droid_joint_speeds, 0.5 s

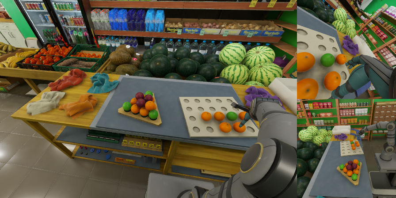R joints 8 0 -26 114 -19 29 28, 425 -260 106, 3 -4 -100, 67 -74 5, 74, tips 13 -4 105, 18 82 105, 3 82 105. Torso joints 381. Base. Camera 21 170 577, 72 10 -69, 14 -99 0

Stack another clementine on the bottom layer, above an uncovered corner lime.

[0.01, 0.13, -0.01, 0.11, -0.03, -0.24, 0.08, 0.22, 0.000, 0.010, 0.000, 0.000, -0.012, 0.000, 0.000, -0.010, 0.000, 0.000, 0.000, 0.000, 0.000]
